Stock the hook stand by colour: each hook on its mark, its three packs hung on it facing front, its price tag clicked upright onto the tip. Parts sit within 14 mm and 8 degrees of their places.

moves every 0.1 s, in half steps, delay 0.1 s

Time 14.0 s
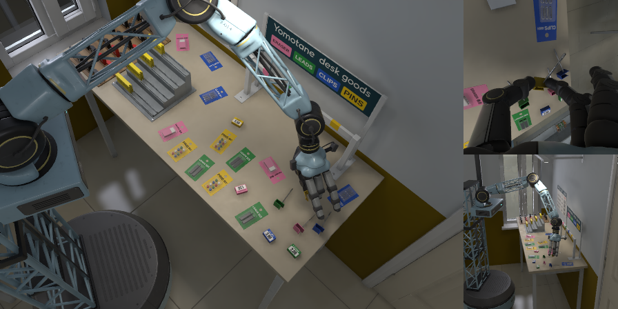C560 R575793391521591464534459416018t500477675i530599675m500519678r470603673e479652443

R512478518520532446500i500498501
R512476518524532448500
R512476521527530448500
R512476521527528448500
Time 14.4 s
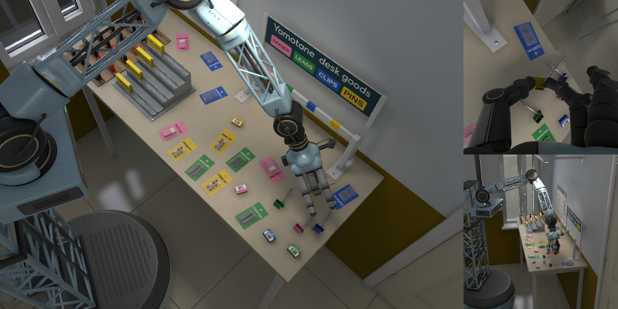C560 R579788395546583469498466406018t500478675i530595676m500519678r470604673e474645445

R512474521528528449500
R513470524533526450500
R512468525534526451500
R513466526535524449500
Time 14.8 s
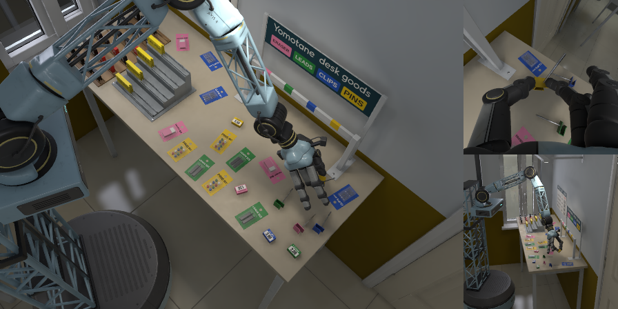C560 R581782399567569473470491405018t500478675i530595676m500519678r470604673e478636435

R513466531537522450500e521500466
R513466531539520451500e518510478
R512464532540518453500e516516487
R510464534541518451500e515520493
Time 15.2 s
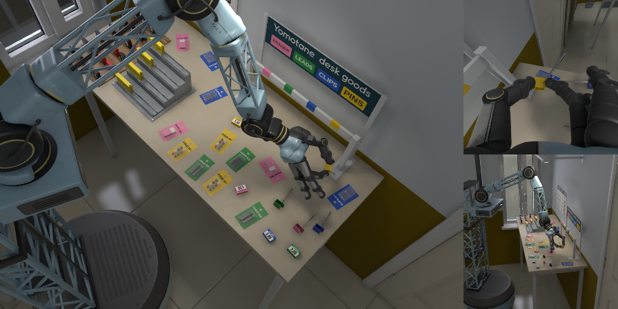C560 R584774404583549475457528414018t500478675i530595676m500519678r470604673e482634427

R511460540543516452500e513520495
R511458544545516456500e509522501
R510454548547514457500
R508456555547512460500
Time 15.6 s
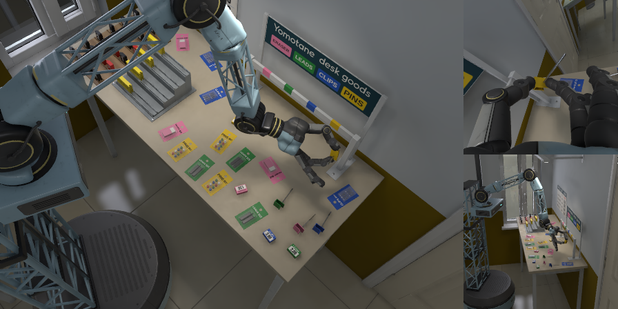C560 R586766412593528475462565434018t500478675i530595676m500519678r470604673e484637425

R506460558546512466500
R504466561543510476500
R500476563538510487500
R498486562530510499500
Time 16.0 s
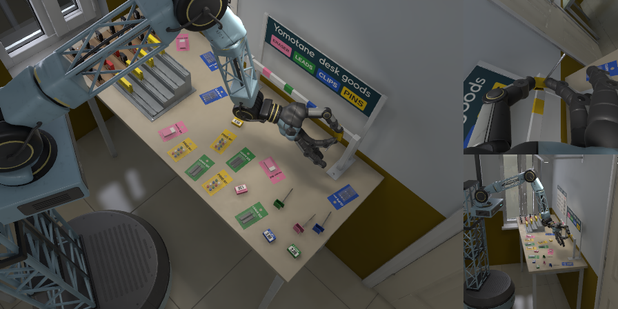C560 R587757423595515473475589462018t500478675i530595676m500519678r470604673e484638426

R499498550520508507500
R499502536511504508500
R499504516505502506500t500505499i500499500m500488496
R498500506t500502500i500501499m500492497r500504497
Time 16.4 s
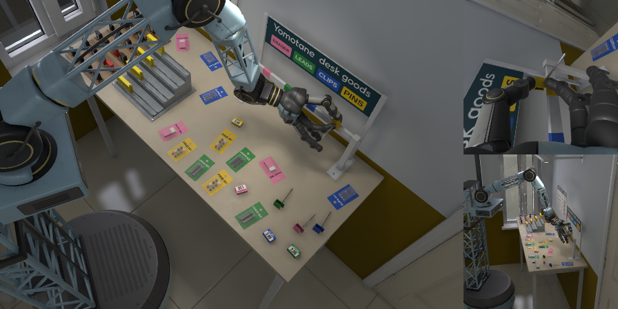C560 R587756434593521470472594478018t500478675i530595676m500519678r470604673e483636426

Ri500504498r500506496
Rt500503499i500506497
Ri500506497r500507495
hold
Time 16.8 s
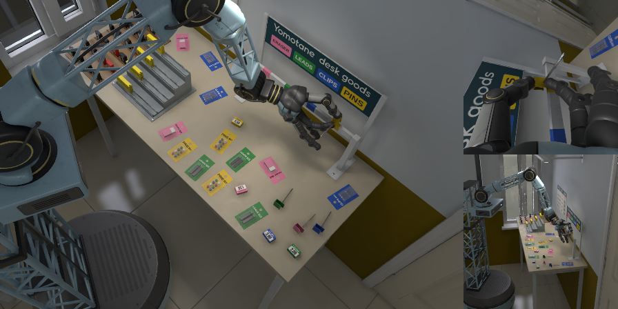C560 R587756434593522470471593479019t500477676i530598675m500519678r470606672e483635426

hold
R502500501502504504500
R500500503504508508500
R499502504506508509500t500504499i500501500r500506496e494490501
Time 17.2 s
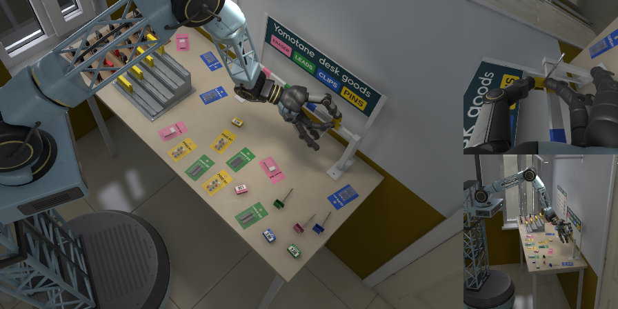C560 R587756434592523470470593480019t500477676i530601673m500519678r470606671e483635425

R499506504504506508500
R501512506504504505500t500503499
R503518502
R502522501
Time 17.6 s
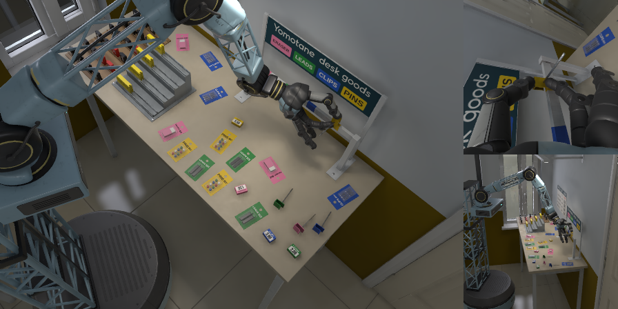C560 R587757435590529466464592484019t500477676i530602673m500519678r470611668e483634426

R500524500
R500524500t500504499
R500522500t500503500
R500514500
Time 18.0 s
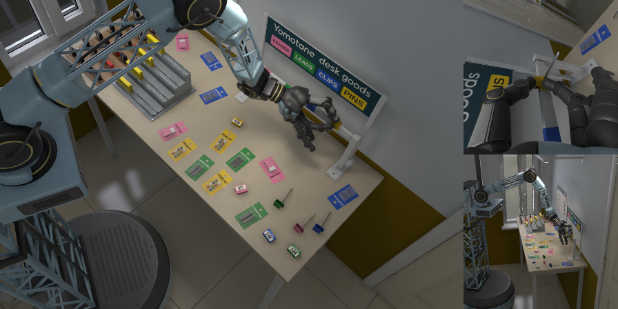C560 R587761435589529466464592485011t500479675i530602673m500513676r470612668e484638426

Rt500502500
Rt500504499i500499500m500499500r500499500
Rt500505498i500496502m500497499r500498501
Rt500506498i500495502m500496499r500498501
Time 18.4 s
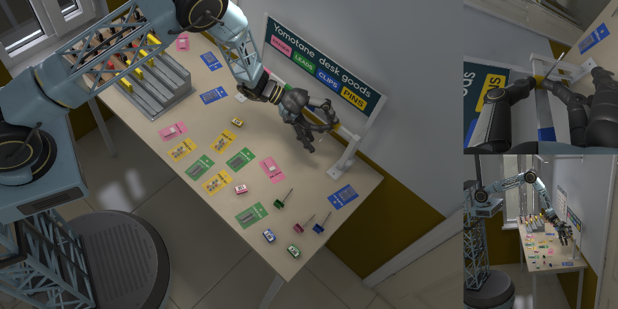C560 R587764435589529466464592485009t500479676i530602673m500511675r470612668e485640427

R500502500499500502500m500496499r500503498
Rt500503499i500505498m500501500r500509494
Rt500498500i500519489m500509502
Rt500495500i500520487m500514503r500512490
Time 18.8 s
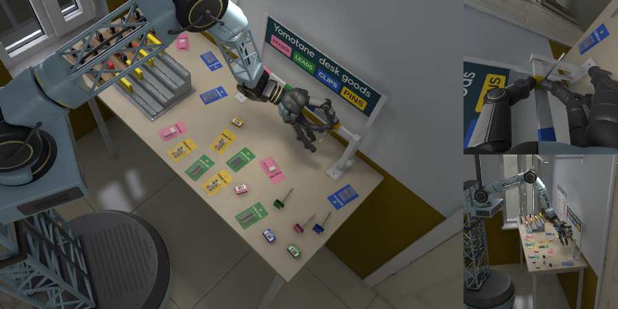C560 R587763435589529466464592485006t500480675i530598674m500509675r470608670e485640427

Rt500494501i500516489m500513503r500508493
Rt500495501i500513490m500512503r500507494
Rt500496501m500505501
Rt500499500
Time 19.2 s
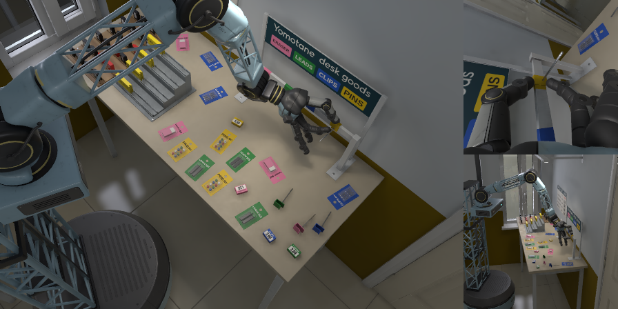C560 R587764436589530466464592485023t500475676i530618662m500521677r470615665e485640427

R497498500t500499500m500502500
R487494505t500497500m500504500
R474488509
R469484513
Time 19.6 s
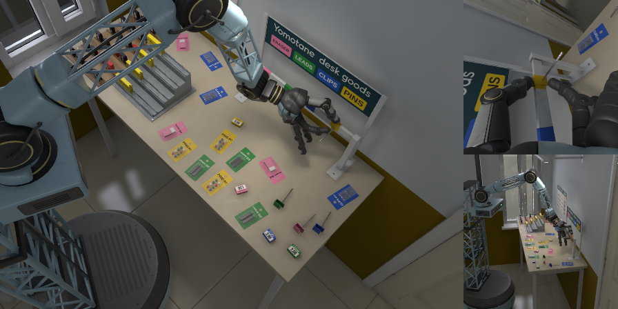C560 R586764436589530466463592484030t500473676i530625657m500525678r470616665e484639427

R473488511
R484494506
hold
hold
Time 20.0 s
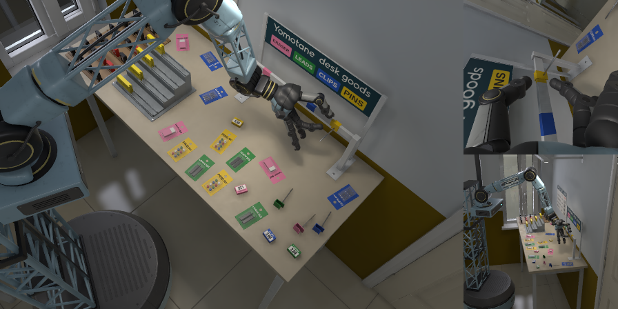C560 R581761438589530466464592485035t500470676i530625657m500528678r470616664e482636428

hold
R481494492
R460488480t500501500m500499500
R448490459497498498500
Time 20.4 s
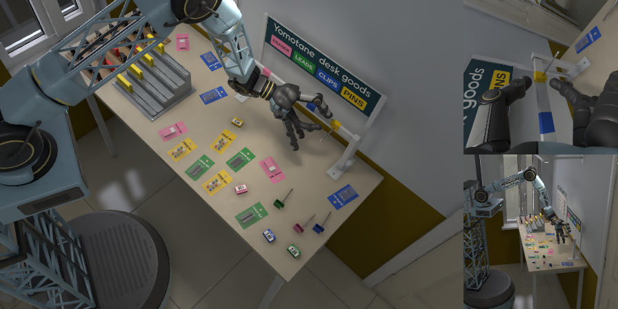C560 R578761437589530466463592484035t500470676i530625657m500528678r470616664e482635428

R451502434492496497500
R471528405481490499500
R494546386472486505500e524526483
R506556383467480516500e526526477
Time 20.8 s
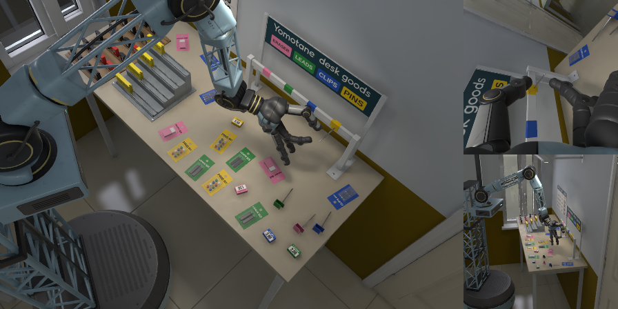C560 R570763422591526468465590474033t500471676i530625657m500527678r470616664e482632425

R511554393463476528500
R508546408462474537500
R512540420463474543500
R511534435465472546500
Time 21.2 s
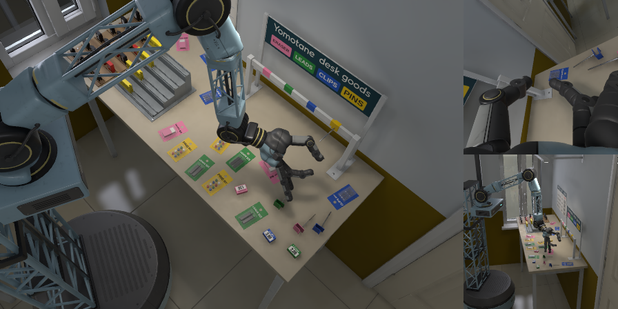C560 R573773401590537475456572446033t500471676i530625657m500527678r470616664e486635419

R510530444466470549500
R509526452467468550500e493466471
R513524458470466550500e494472477
R512522462471464548500
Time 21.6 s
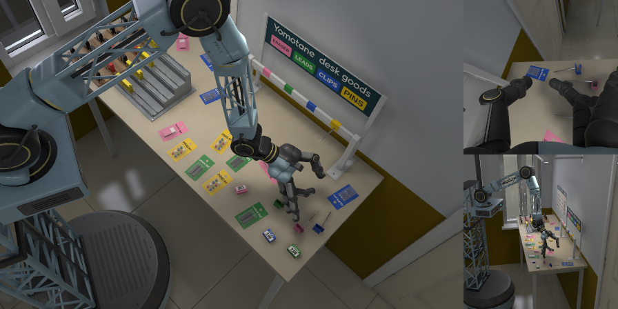C560 R575780391578560482451540422033t500471676i530625657m500527678r470616664e486629412

R512518465472462547500
R512518469474462548500
R512518472474462548500
R513516475475460546500
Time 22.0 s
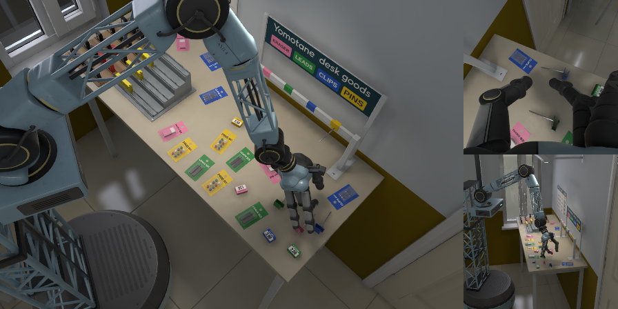C560 R577784384562577486464512407033t500471676i530625657m500527678r470616664e487626407

R510516475476458544500
R510514475478458546500
R510514478478458546500
R513512482478456546500
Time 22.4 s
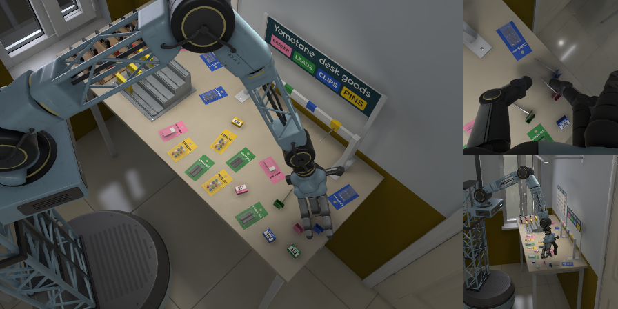C560 R579789379536592486497486401033t500471676i530625657m500527678r470616664e490628401

R513512482481456545500
R511514484481456545500
R511514481481458545500e533560470
R510514485481458545500
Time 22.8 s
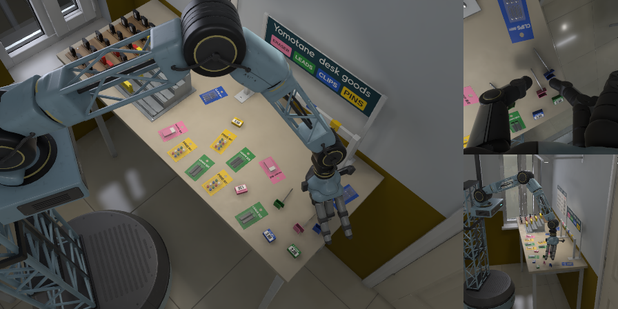C560 R580791376514597480530477407033t500471676i530625657m500527678r470616664e496636393

R510514485482458546500
R509516487482456546500
R509514487482458543500
R508514489483462542500
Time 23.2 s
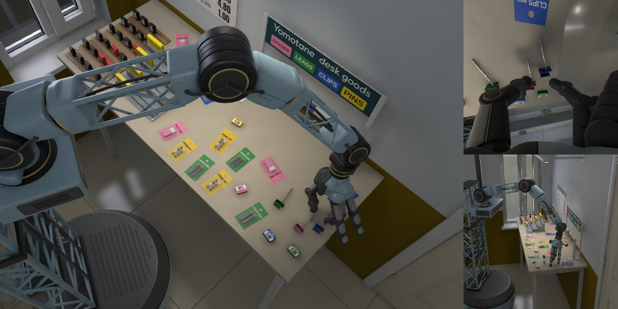C560 R582794372491594468563481425033t500471676i530625657m500527678r470616664e502651390

R507512490484466537500
R505512493486472531500
R505508496488478524500
R502506497492484519500
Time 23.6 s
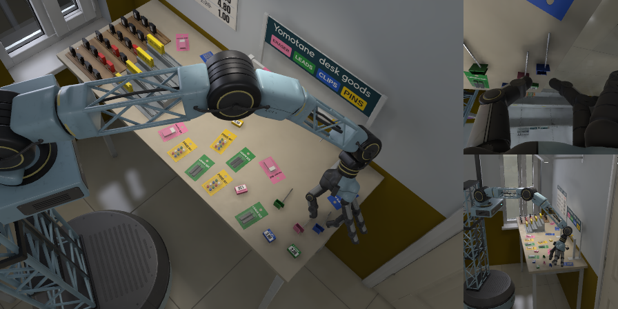C560 R583796370475585453584495446033t500471676i530625657m500527678r470616664e505669392

R501506496494488513500
R500504497495494507500
hold
hold
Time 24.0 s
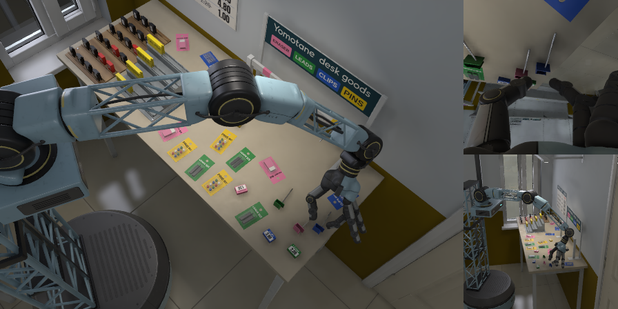C560 R583797369472581449588500453033t500471676i530625657m500527678r470616664e506677393

hold
hold
R499506502500492500500
R499514502500486500500
R499520502500480500500
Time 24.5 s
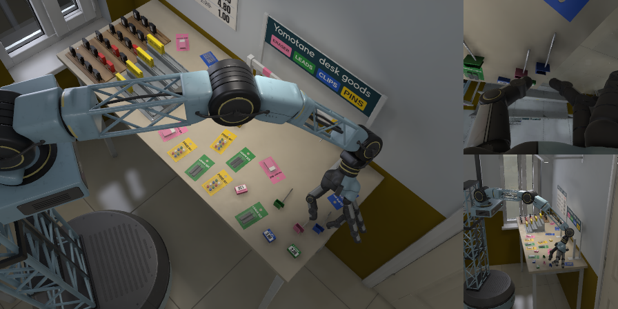C560 R583797369473581448589500454033t500471676i530625657m500527678r470616664e506677394

R499524502500478500500
R499528502500480500500
R500532500500486500500t500501500m500498500r500509492
R500532500500492500500t500504499i500499501m500496499r500508493
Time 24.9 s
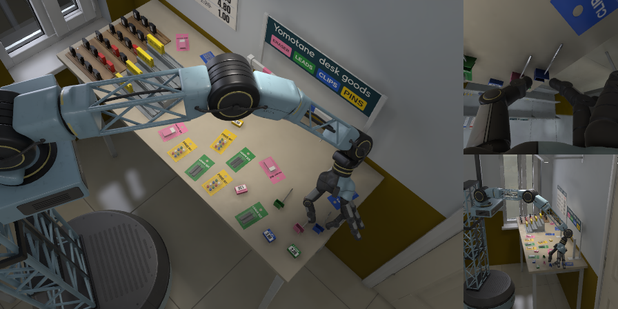C560 R583802369480581444594500467033t500471676i530625657m500527678r470616664e505676397

R500524500t500501500i500499500m500499500r500508493
R500514500t500501500r500503497
Ri500501499r500503497
Ri500505496r500505496
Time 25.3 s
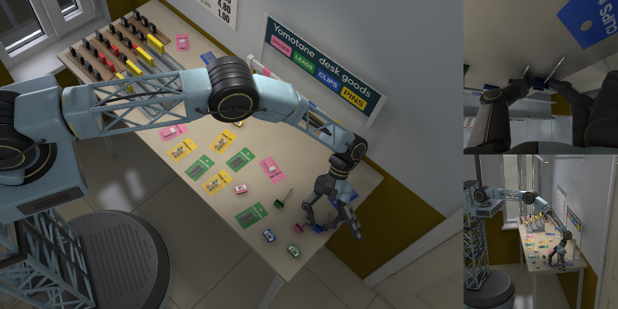C560 R583807369482581444596500470029t500473676i530622660m500525678r470620661e505679397

Ri500505496r500503497
R498504499t500502500m500499500r500506495
R497504500t500505500m500495500
R496504499
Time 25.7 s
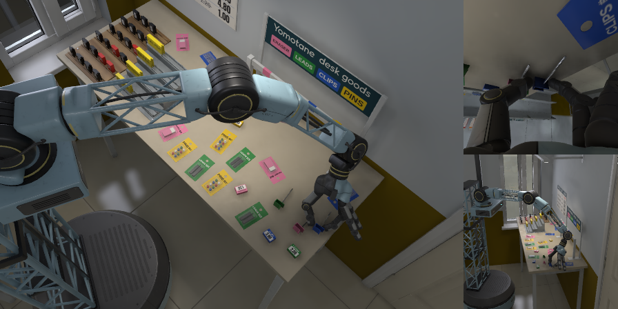C560 R583807369482581444596501471029t500473676i530625657m500525678r470619662e505679397

Rt500505500m500495500r500503497
R498504499t500505500i500501499m500495500
Rt500505500m500499500
Rt500503499i500501499m500496499
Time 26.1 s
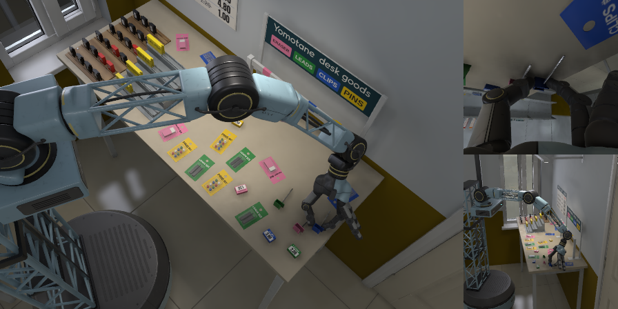C560 R583807369482581444596501471022t500476676i530624658m500521678r470623658e505679397

Rt500506497i500498501m500491496r500499500
R501504498t500509496i500494505m500485494r500496503
R500500500i500491507r500493506
R500482500501500498500t500509497i500493505m500485495r500494505
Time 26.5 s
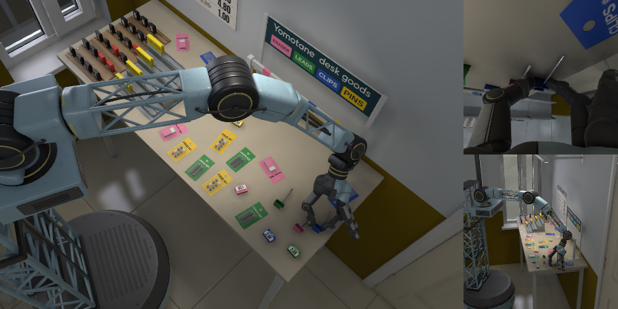C560 R583807369482581444596501470019t500478675i530617664m500520678r470616665e505679397

R497462500502502497500t500507498i500495504m500487496r500495503
R494450508508508489500t500506498i500498501m500489496r500496503
R487454515514512483500t500502500m500497499e489406485
R481458521522518476500t500502500i500501499m500500501
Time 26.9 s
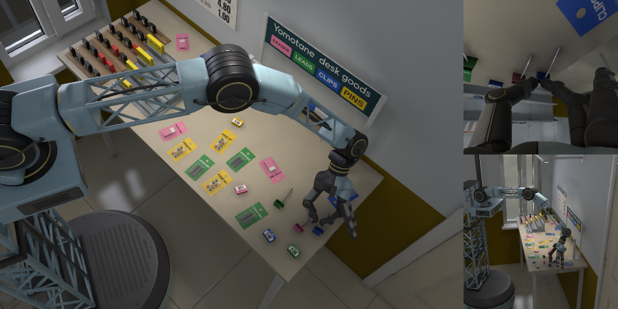C560 R582800370485584447594497467003t500483674i530608670m500509674r470607671e504670397

R476464524526522469500t500496502i500517487m500506504r500517486
R481474521522518476500t500500502m500501503
Rt500501502m500499502
Rt500503501m500496501
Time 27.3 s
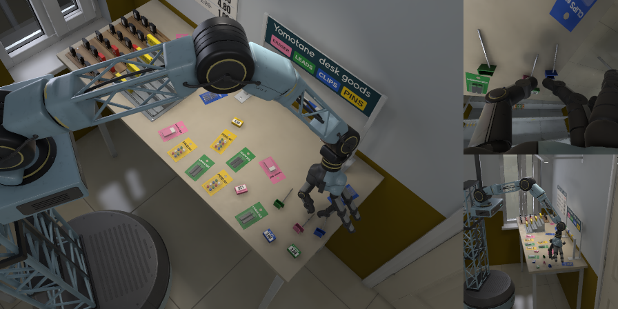C560 R578794374494592460589486456008t500482675i530620661m500513678r470616664e501649394

R503502500t500505500m500495500
Rt500505500m500495500
Rt500505500
Rt500505500m500498500
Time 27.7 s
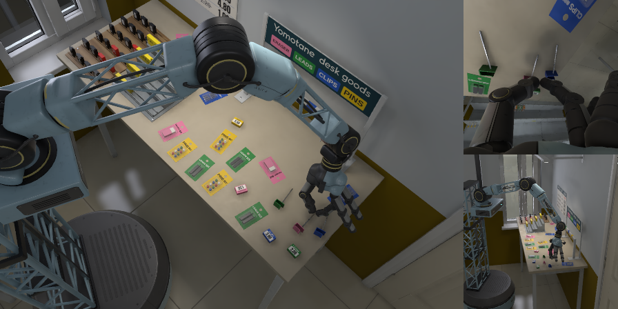C560 R579794375494592462588487455000t500486676i530625657m500508678r470619662e501649393

Rt500502500r500505496
R501500496496496502500t500497500m500504500
R504502491494492505500t500489500m500512500r500505496
R509506484489486509500t500484499m500517499r500504496
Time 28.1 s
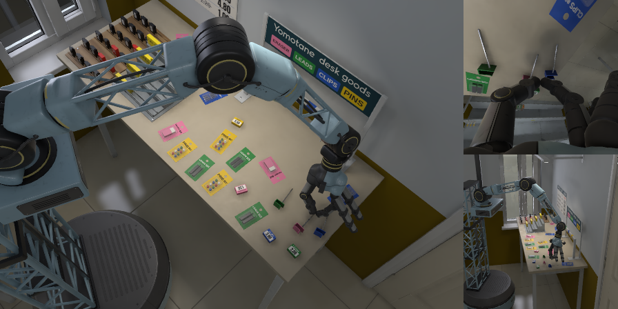C560 R579794374494591460589487457000t500487676i530625657m500510679r470622660e501649394

R510508478485482514500m500515499
R510508475481478516500
R511510474480476518500t500495500r500501499
R510510475481478516500m500502500
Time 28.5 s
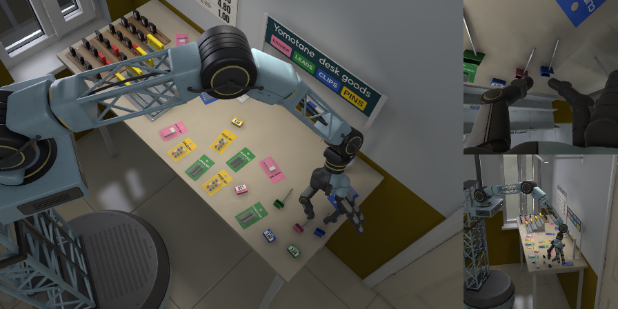C560 R581795370491586450595493470030t500473676i530625657m500525678r470624657e502656396

R508508479485482514500
R505506486488486511500
R504502491491490506500
R501502496495494504500
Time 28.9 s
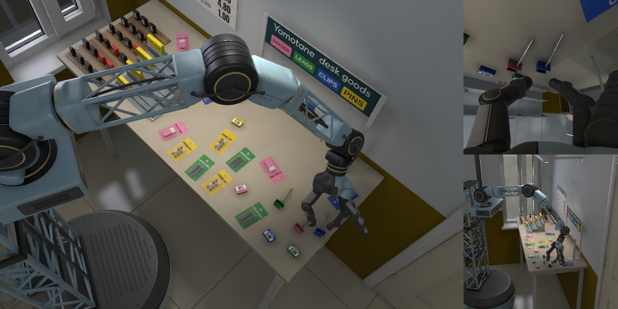C560 R582797365490580441598500482032t500471676i530625657m500527678r470625657e503664398

R501500498
hold
hold
hold
R502516501
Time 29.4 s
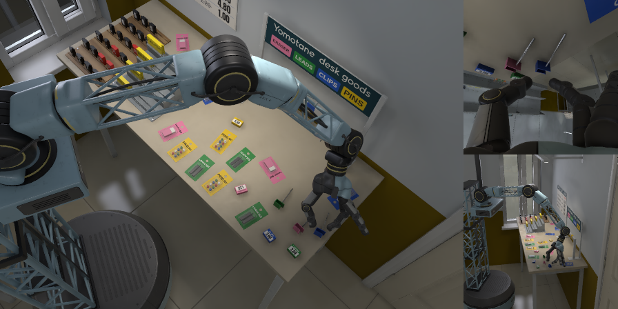C560 R582797365490579439599500484032t500471676i530625657m500527678r470625657e503665399

R503532502500498500500
R503544502
R503542502t500501500m500499500
R502534501t500503499m500496499r500499501
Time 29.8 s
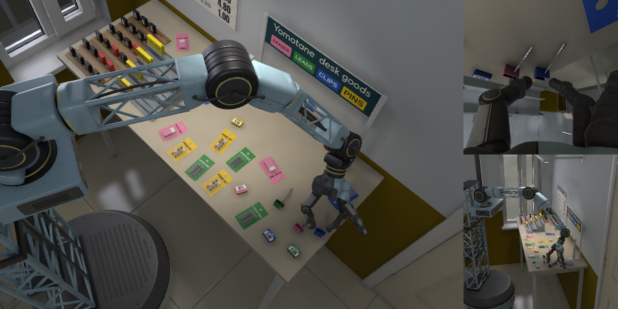C560 R583802366490579439599501485032t500471676i530625657m500527678r470625657e504670399

R500526500t500501500m500499500r500500501
R500512500t500503499m500496499r500499501
R500506500t500500501m500501501r500500499
hold
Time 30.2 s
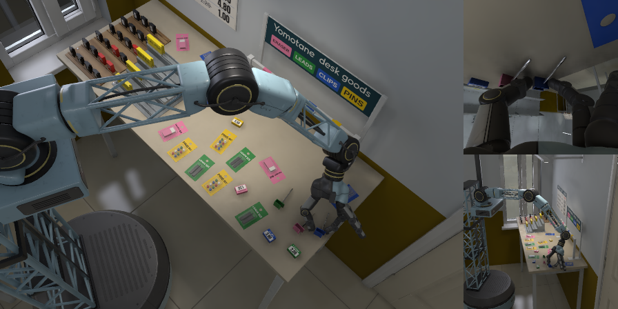C560 R583807366490579439599501485029t500472675i530625657m500524678r470625657e505675399

Rr500503497
R498506499t500501500m500499500r500504497
R496504499t500505500m500495500
Rt500505500
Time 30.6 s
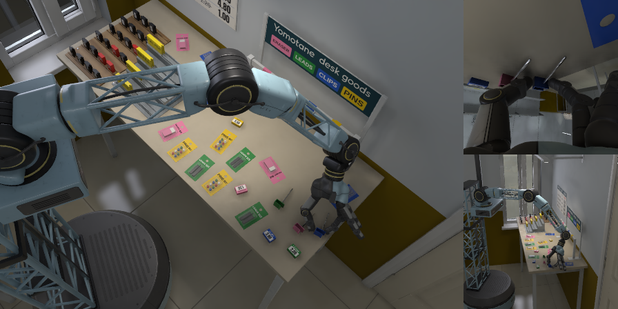C560 R583807366490579439599501485030t500472676i530625657m500525678r470621661e505675399

R496502499t500505500m500495500
R498502499500500497500t500505500m500494500
Rt500502500m500494500
Rt500503499i500499500m500494498r500499501
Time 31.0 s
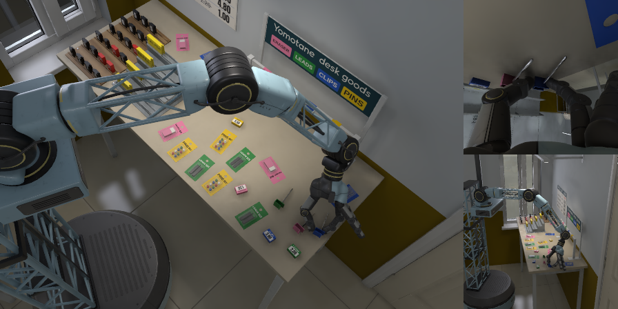C560 R583807366490579439599501485022t500476676i530625657m500520679r470624657e504674400

Rt500507497i500496503m500490495r500495504
Rt500511496i500493506m500486493r500493506
R500500500i500492506r500493506
R500482500501500498500i500492506m500485495r500492506
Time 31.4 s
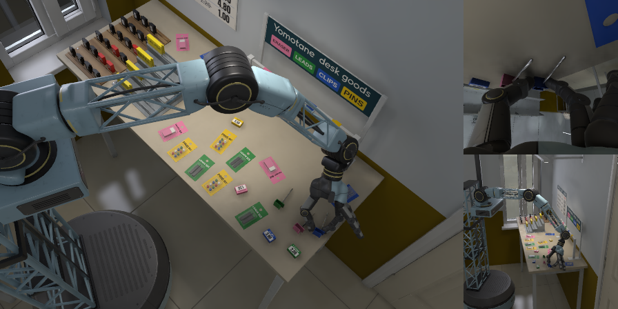C560 R583807366490579439599500485020t500476676i530621660m500519678r470621660e504674400

R498462503502502497500t500508497i500492506m500487495r500492506
R496448512511506491500t500507498i500492505m500488496r500492506
R491454523519512484500t500503499i500492505m500492497r500492505
R488460531525518478500t500504499i500492505m500491497
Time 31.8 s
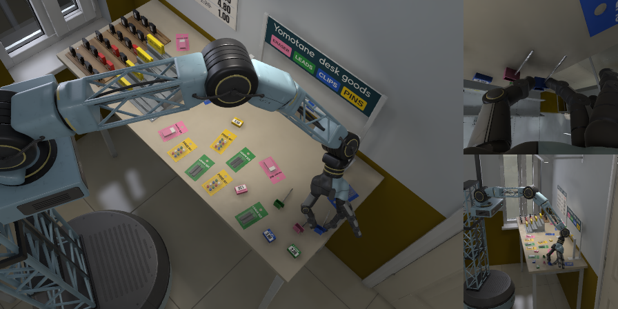C560 R582801367492581442599498483019t500477675i530612667m500520678r470612667e503666400

R483466539533522474500i500492504m500492497r500497502e483402469
R480462547538528470500i500493504m500491497r500496502e478394458
R477460550542534468500t500506498i500493504m500489496r500495503
R477460554543538466500t500507498i500494503m500488495r500496502
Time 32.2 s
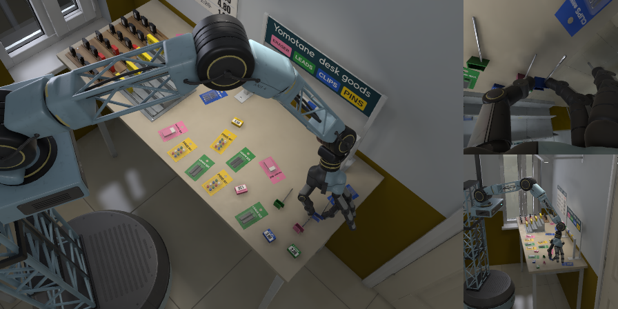C560 R580794375500592460593485467020t500477676i530602672m500520678r470606671e500646395

R477460557544538468500t500508498m500486495r500495502
R477458557543540469500t500509497i500497502m500485494r500496502
R477460554542542471500i500498501m500484494r500495502
R477462557541544473500r500495502
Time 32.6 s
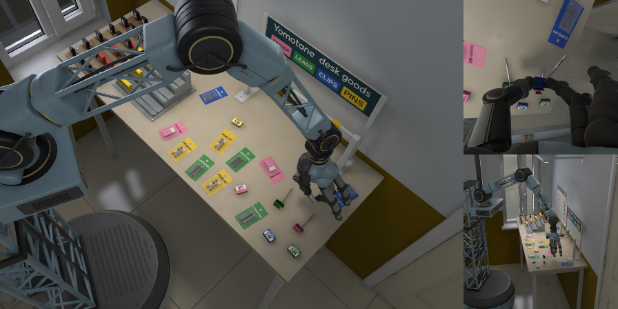C560 R575785387515598486576479438019t500477676i530596675m500519678r470600674e493627388

R477462557542546475500
R478462560542546475500
R479464558542546475500
R478466560540546477500
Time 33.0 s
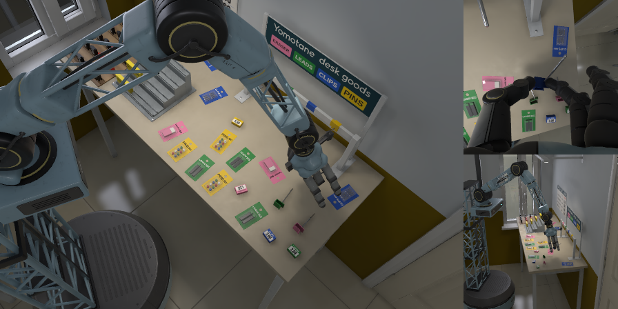C560 R572778397530595503552486416019t500478675i530595676m500519678r470595676e486615384

R479466561540548477500
R479466561540548477500
R482466561539548479500e489486492
R482468561538548477500
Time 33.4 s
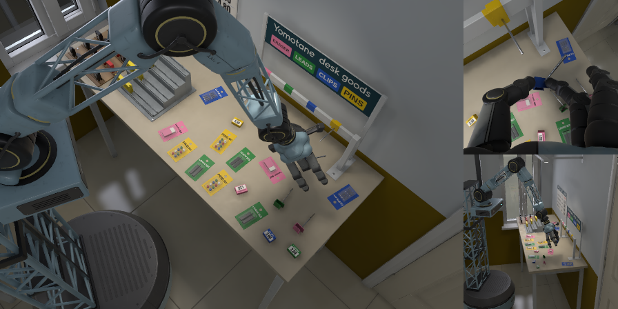C560 R567770411551584516516509402019t500478675i530595676m500519678r470595676e482609380

R485468563538548477500
R487470564539548476500
R489472561537548475500
R491476562537548475500
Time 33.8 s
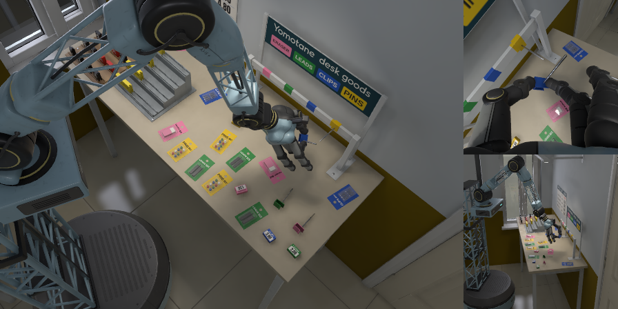C560 R565763424569571516485535407019t500478675i530595676m500519678r470595676e481608382

R494478564535546474500
R497480561537546472500
R502482557535548471500
R506488558536546469500e525562569
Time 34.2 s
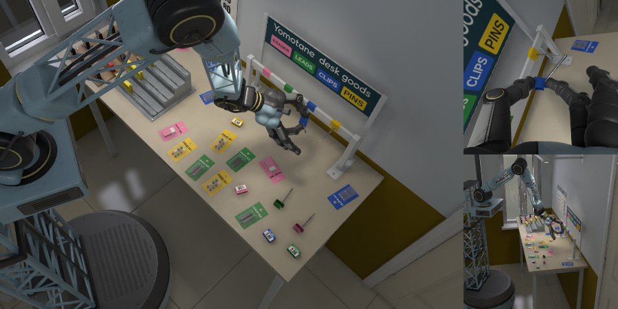C560 R564758435584554506466561428019t500478675i530595676m500519678r470595676e484614389

R510492556532546468500
R513496548529542469500
R513498541525536471500
R513502531523530474500
